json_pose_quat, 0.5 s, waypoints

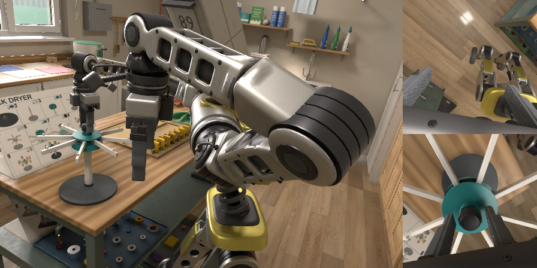R 448 -174 250, 0 0 -100, -62 78 0, 46. L 199 276 387, 0 0 -100, 0 -100 0, 110. Base. Camera 141 748 631, -8 -93 -37, -99 4 11
{"right": {"position": [0.448, -0.174, 0.250], "rotation": [0.000, -0.328, 0.945, 0.002], "gripper": 0.046}, "left": {"position": [0.199, 0.276, 0.387], "rotation": [0.000, 1.000, 0.000, 0.000], "gripper": 0.110}, "base": [0.000, 0.000, 0.000]}

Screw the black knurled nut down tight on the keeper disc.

{"right": {"gripper": 0.000}}
